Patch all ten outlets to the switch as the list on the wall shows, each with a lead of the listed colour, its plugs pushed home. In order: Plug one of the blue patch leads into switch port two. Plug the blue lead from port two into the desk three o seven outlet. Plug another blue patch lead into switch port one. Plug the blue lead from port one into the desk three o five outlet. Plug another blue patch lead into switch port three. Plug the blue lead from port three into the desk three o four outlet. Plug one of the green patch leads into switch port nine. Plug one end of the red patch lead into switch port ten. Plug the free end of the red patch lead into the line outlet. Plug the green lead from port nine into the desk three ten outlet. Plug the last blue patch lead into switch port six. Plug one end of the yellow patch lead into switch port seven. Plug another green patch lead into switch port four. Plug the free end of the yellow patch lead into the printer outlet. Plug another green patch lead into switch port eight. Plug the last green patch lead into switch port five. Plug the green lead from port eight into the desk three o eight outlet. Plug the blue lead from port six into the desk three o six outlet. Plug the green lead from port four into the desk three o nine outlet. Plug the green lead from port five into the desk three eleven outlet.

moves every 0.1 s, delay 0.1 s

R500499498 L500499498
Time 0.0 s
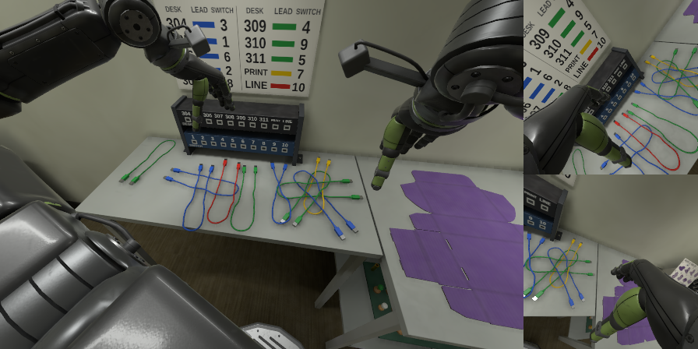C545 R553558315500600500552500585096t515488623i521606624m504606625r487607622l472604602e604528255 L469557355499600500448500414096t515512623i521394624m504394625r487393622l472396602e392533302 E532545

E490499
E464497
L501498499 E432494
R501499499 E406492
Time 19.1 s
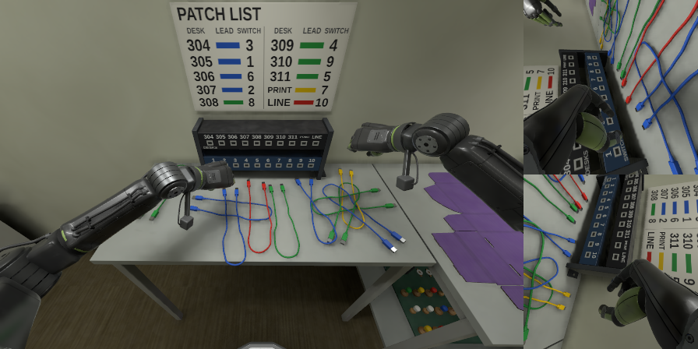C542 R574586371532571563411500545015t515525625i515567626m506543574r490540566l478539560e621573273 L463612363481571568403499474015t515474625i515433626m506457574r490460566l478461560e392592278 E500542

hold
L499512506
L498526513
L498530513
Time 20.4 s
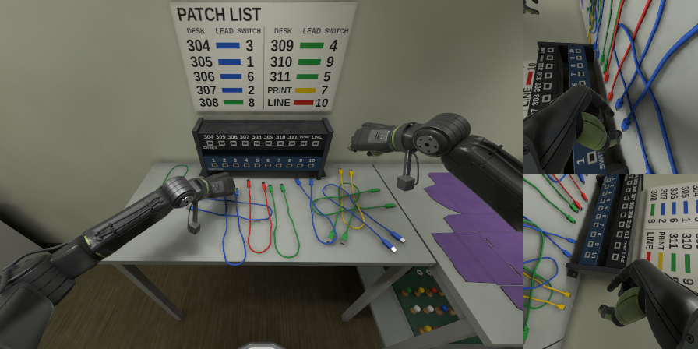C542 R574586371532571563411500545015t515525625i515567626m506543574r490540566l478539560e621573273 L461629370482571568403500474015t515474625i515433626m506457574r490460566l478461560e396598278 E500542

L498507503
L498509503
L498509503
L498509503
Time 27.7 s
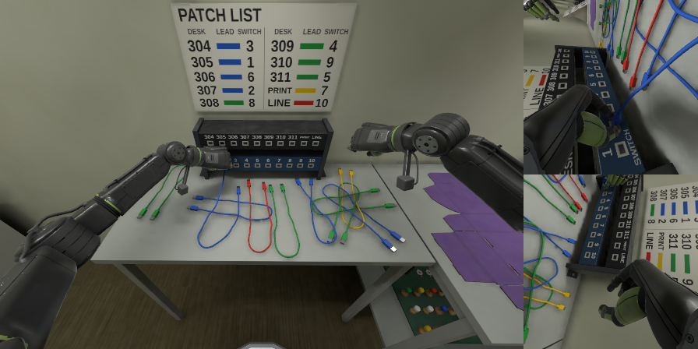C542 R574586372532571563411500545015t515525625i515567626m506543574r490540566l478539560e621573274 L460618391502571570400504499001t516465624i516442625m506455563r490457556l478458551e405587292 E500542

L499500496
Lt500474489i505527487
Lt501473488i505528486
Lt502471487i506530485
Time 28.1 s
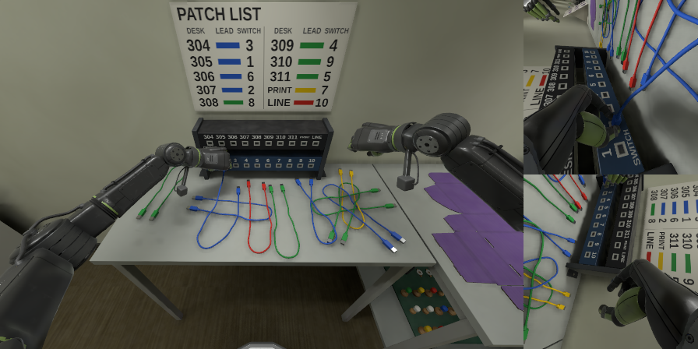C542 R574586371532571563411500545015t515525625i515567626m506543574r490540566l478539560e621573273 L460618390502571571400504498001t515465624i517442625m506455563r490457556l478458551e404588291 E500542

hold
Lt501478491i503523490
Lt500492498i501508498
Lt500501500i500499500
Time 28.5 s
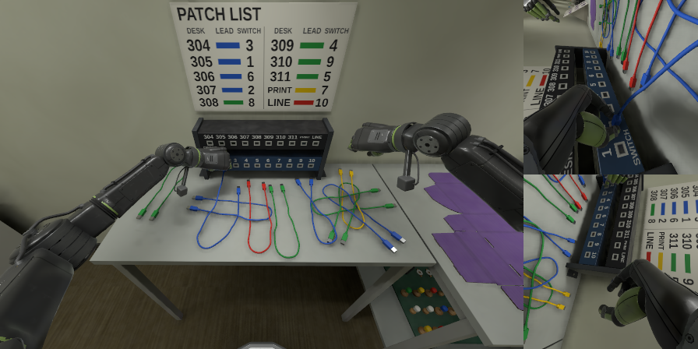C542 R574586371532571563411500545015t515525625i515567626m506543574r490540566l478539560e621573273 L460618390502571571400504498002t515465624i518442626m506455563r490457556l478458551e404588291 E500542

Lt500503500i499497500
Lt500504499i499495499
hold
Li499498500
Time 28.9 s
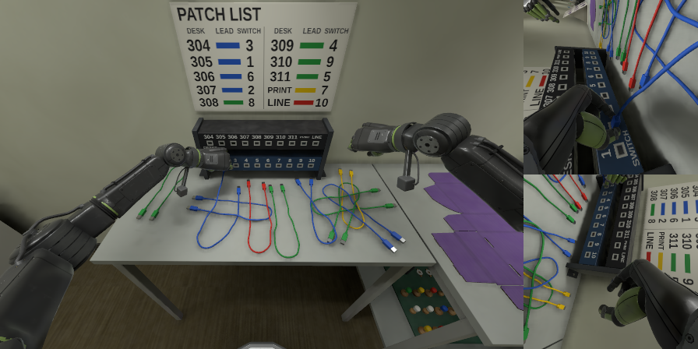C542 R574586371532571563411500545015t515525625i515567626m506543574r490540566l478539560e621573273 L460618390502571570400504499008t514469624i516438625m506455563r490457556l478458551e404588291 E500542

Lt501502500m500501504r500502504l500501503
Lt501501501i500499500
Lm500501508r500502507l501502506
L499498498i499499500r500500504
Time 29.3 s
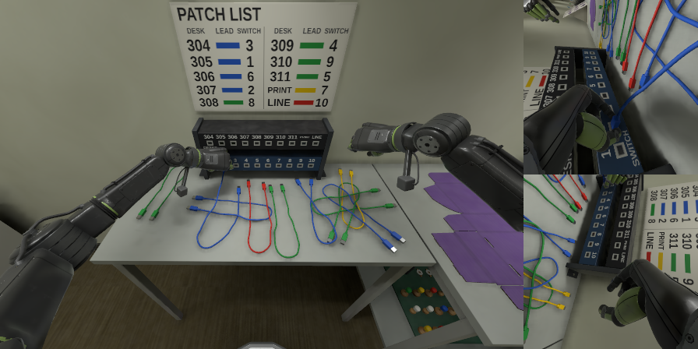C542 R574586371532571563411500545015t515525625i515567626m506543574r490540566l478539560e621573273 L460618390502571570400504499010t515471624i516436625m507456567r490459560l478460554e404588291 E500542

L499499494503500501500r500500504l500500503
L499500490505500502500m500499503l500500502
L500500487506500502500m500500502r500500502l500500502
L500499487506500502500m500500502r500500502
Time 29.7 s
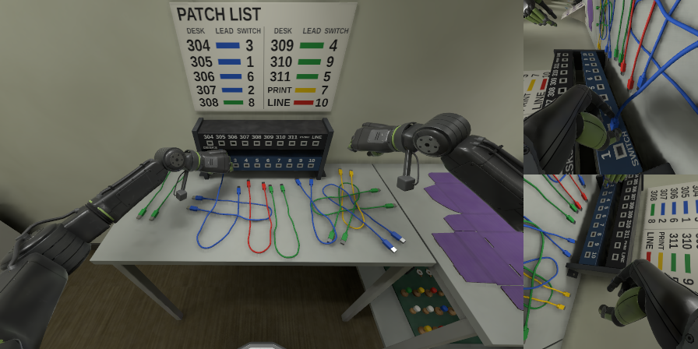C542 R574586371532571563411500545015t515525625i515567626m506543574r490540566l478539560e621573273 L460618387500567575400501499010t515471624i515435625m507456572r490459564l478460558e400589288 E500542

L500500491m500500502
Lr500501501
L500499499r500501501
Ll500501501
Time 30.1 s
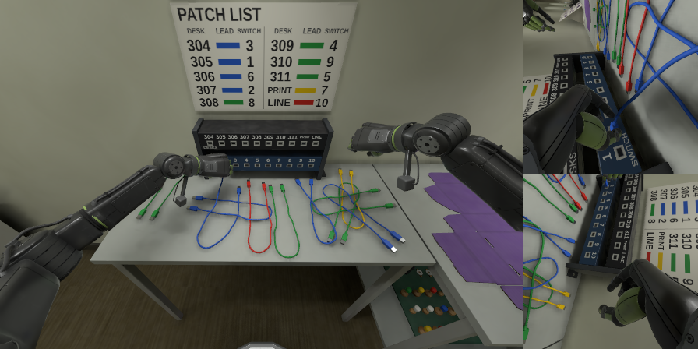C542 R574586371532571563411500545015t515525625i515567626m506543574r490540566l478539560e621573273 L460619385499565576400500499010t515471624i515435625m507456574r490460566l478460559e398589286 E500542

Lt500495500i500505500
hold
Lt500495500i501505500
Lt500495500i501506500
Lt500495500i501505500
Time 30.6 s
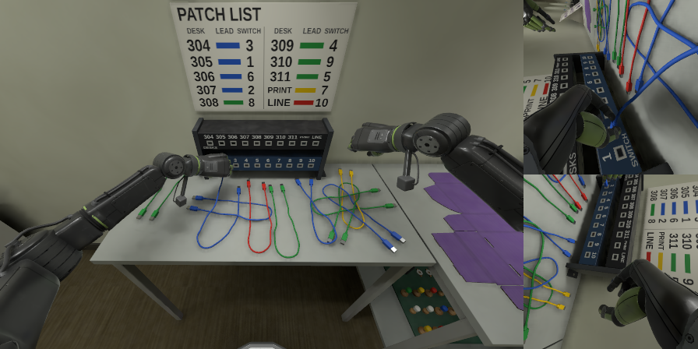C542 R574586371532571563411500545015t515525625i515567626m506543574r490540566l478539560e621573273 L460619385499565576400500499003t515466625i516440626m507456574r490460566l478461560e398589286 E500542

Lt500499500i500503500
Lt501484494i502516493m500500499r500500499l501499499
Lt504468485i506530484m500500497r500500497l501500497
Lt504465482i507533481
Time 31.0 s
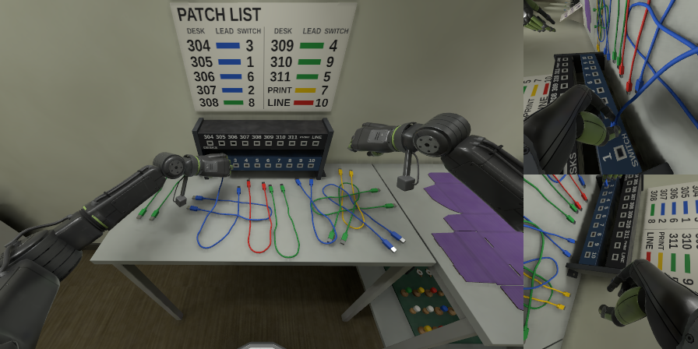C542 R574586371532571563411500545015t515525625i515567626m506543574r490540566l478539560e621573273 L460619385499565576400500499000t516463624i516445625m507456574r490460566l479461559e398589286 E500542

L499498503m500500497r500500497l501500497
L499498506t504467483i507531482m500500497r500500497l501500497
L499498508501499500500t504466482i507532481m500500497r500500497
L499498510t504465481i507533480m500500497r500500497l500500498
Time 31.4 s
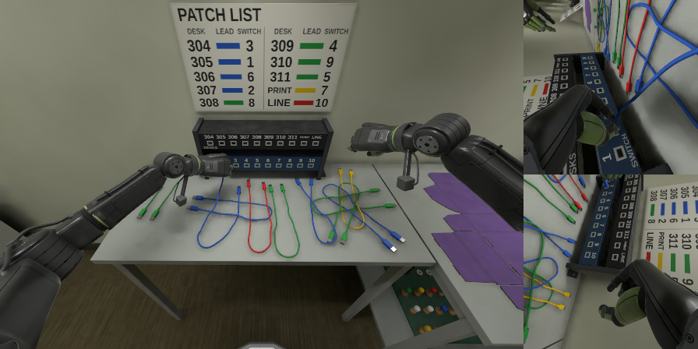C542 R574586372532571563411500545015t515525625i515567626m506543574r490540566l478539560e621573274 L460619386499565576400500499000t516461623i517446624m507456569r491460561l479461555e399590288 E500542

L498499509t504464480i507534479m500500497r500500497l500499498
Lt504463479i507535478m500500497
Lt504462478i507535477m500500497r499499498l500499498
Lt504461477i507536476m500500497
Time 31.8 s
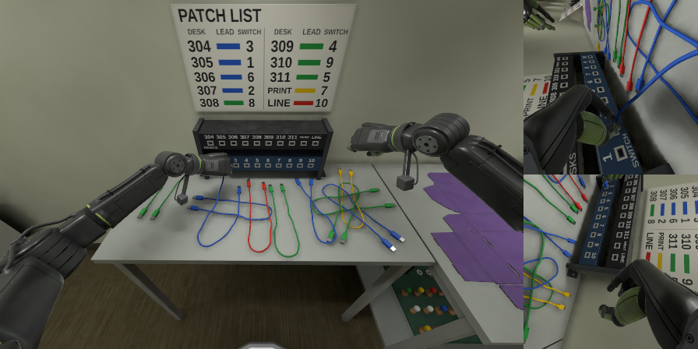C542 R574586372532571563411500545015t515525625i515567626m506543574r490540566l478539560e621573275 L460618387499565576400500499000t517461624i517447624m507456566r491460559l479460553e400590288 E500542

L498499508i508537475m500499498l500499499
Lm500499498r500499499l500499499
hold
L498499509
Lt504460476r500499499l500499499
hold
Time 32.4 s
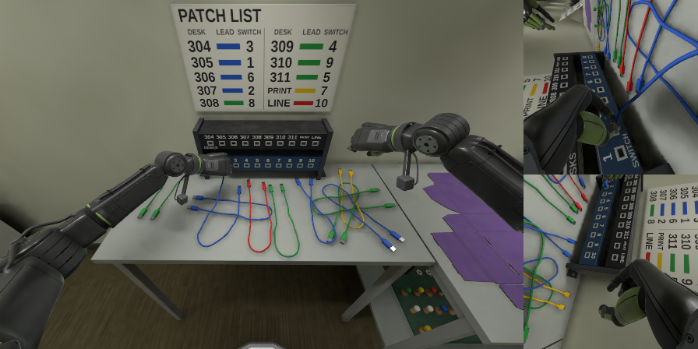C542 R574586372532571563411500545015t515525625i515567626m506543574r490540566l478539560e621573275 L460618387499565576400500499000t517461623i517447624m507455563r490458556l478458551e400589288 E500542

hold
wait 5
L499498500501500500500t504464480i507533479m500500501r500499500l500500501
L498496499t501482492i503516492m500500502r500501502l501502502
L498498500t499506500i499494500m500500506r500501505l501501505
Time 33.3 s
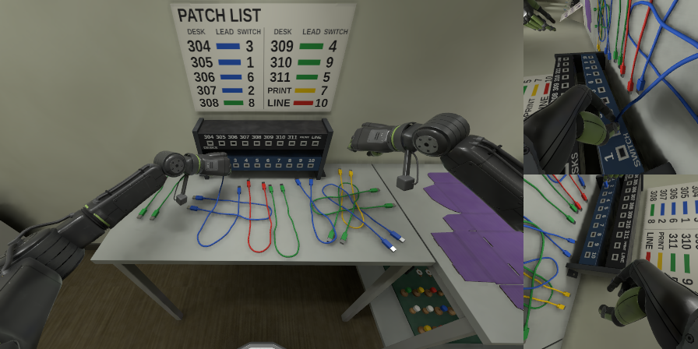C542 R574586371532571563411500545015t515525625i515567626m506543574r490540566l478539560e621573274 L460617385499565576400500499000t518460623i519447624m507455564r490458557l478459552e399589287 E500542

L499496497t498514501i497485501m499501507r500502509l500502505
L501485483500499500500t496516501i496484501m499500506l500501503
L505475469i497488501m500500503l500500502
L517480466498497500500t499505500i499497500m500500502r500500502l500500502
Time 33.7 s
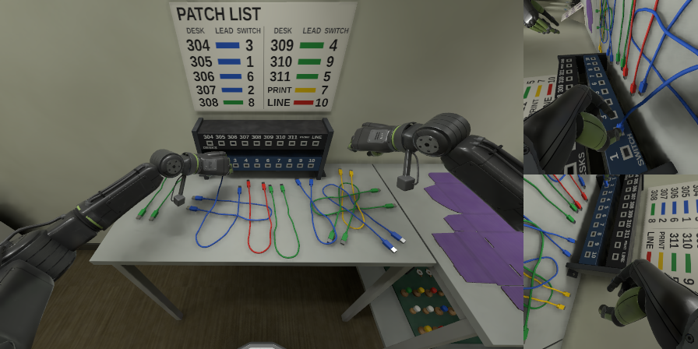C542 R574586371532571563411500545015t515525625i515567626m506543574r490540566l478539560e621573273 L461612379498565576400500498016t515475624i516432625m506455571r490460565l478460556e394587283 E500542

L529494471495494500500t500500501m500500502
L530510482495494500500t500499500l500500502
L523521491497496500500t500499500m500500502
L512527499498498499500l501501502
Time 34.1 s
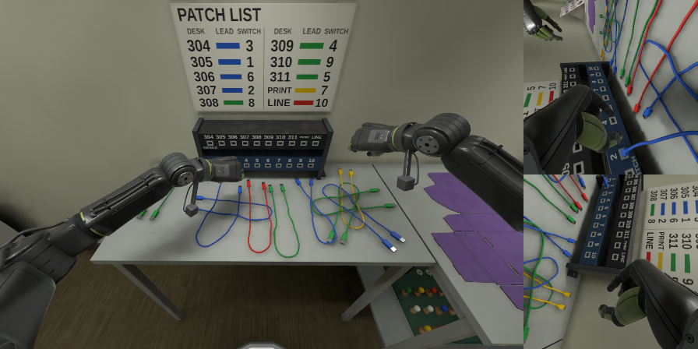C542 R574586371532571563411500545015t515525625i515567626m506543574r490540566l478539560e620573273 L472615371492569572401499490016t515475624i515431625m506456573r490460566l478460559e398591285 E500542

L502527505l501501501
L498528507m500501501
L499526507
L500515504
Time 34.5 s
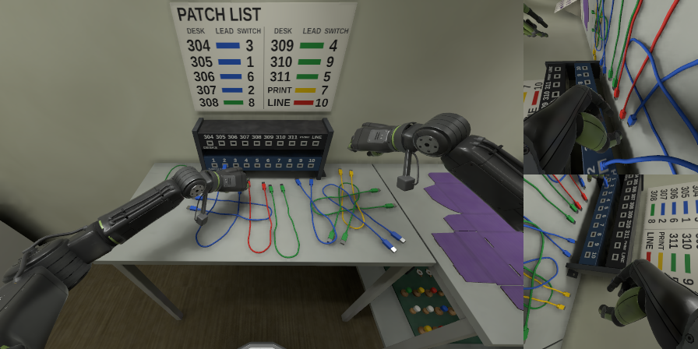C542 R574586371532571563411500545015t515525625i515567626m506543574r490540566l478539560e621573273 L473628374492570571401500489016t515475624i515432625m506457574r490460566l479461560e402596284 E500542

L499504501
hold
hold
L499498499
hold
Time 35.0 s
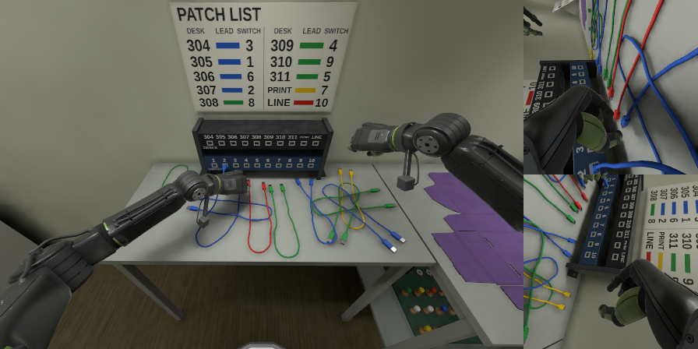C542 R574586371532571563411500545015t515525625i515567626m506543574r490540566l478539560e621573273 L473629374492570571401500489015t515475624i515432625m506457574r490460566l479461560e402596284 E500542

hold
L499498499
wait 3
L501506502499502500500
L502513505499503500500
L501514505
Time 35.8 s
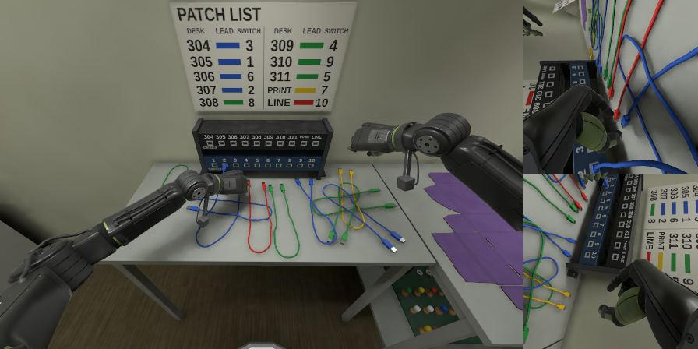C542 R574586371532571563411500545015t515525625i515567626m506543574r490540566l478539560e621573273 L473631375494571571400500491015t515475624i515432625m506457574r490460566l479461560e403596285 E500542

L500512502500501500500
L499507500
hold
hold
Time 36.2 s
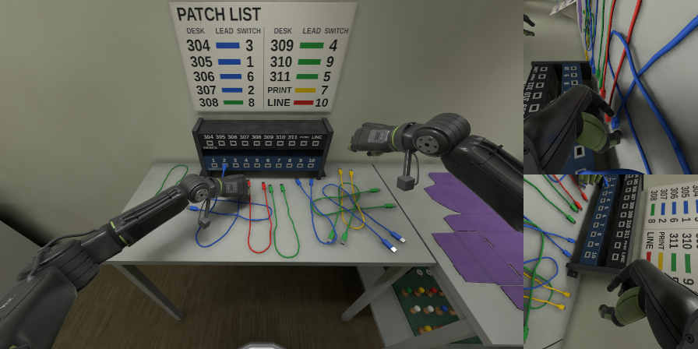C542 R574586371532571563411500545015t515525625i515567626m506543574r490540566l478539560e621573273 L473636376495571571400500493015t515475624i515432625m506457574r490460566l479461560e404597285 E500542

hold
Lt500496500i500504500
hold
Lt500496500i500505500
Lt500496500i500505500
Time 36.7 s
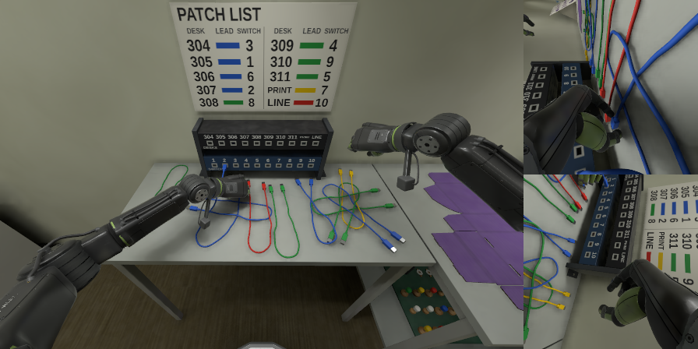C542 R574586371532571563411500545015t515525625i515567626m506543574r490540566l478539560e621573273 L473636376495571571400500493011t515471624i515435625m506457574r490460566l479461560e404597285 E500542

Lt500496500i500505500
Li500505500
Lt500496500i501505500
Lt500496500i501505500
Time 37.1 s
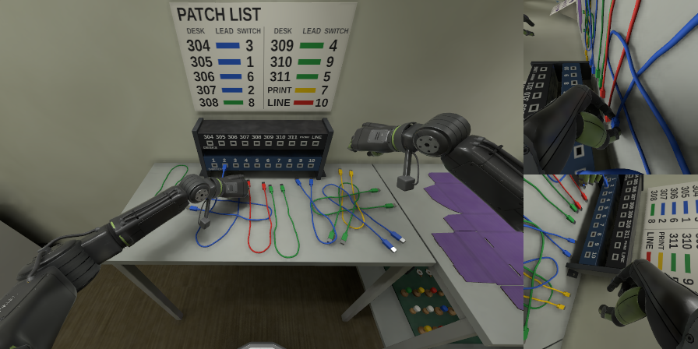C542 R574586371532571563411500545015t515525625i515567626m506543574r490540566l478539560e621573273 L473636376495571571400500493004t515468624i515440626m506457574r490460566l479461560e404597285 E500542

Lt500498499i500503499
Lt501491497i501510496m500500498r500500498l500500498
Lt502485494i503516493m500500497r500500497
Lt502482494i503517493l501500497
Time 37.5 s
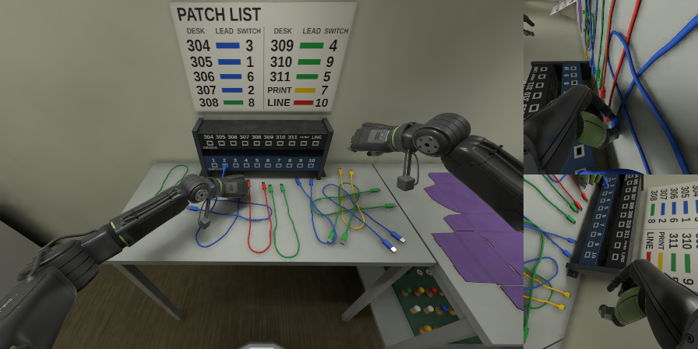C542 R574586371532571563411500545015t515525625i515567626m506543574r490540566l478539560e621573273 L473636376495571571400500493002t515467624i516442625m506457573r490460565l479461559e404597285 E500542

Lt502482494m500500497r500500497
L500499499m500500497r500500497l501499497
Lm500500497
Lm500500497r500500497l500500498
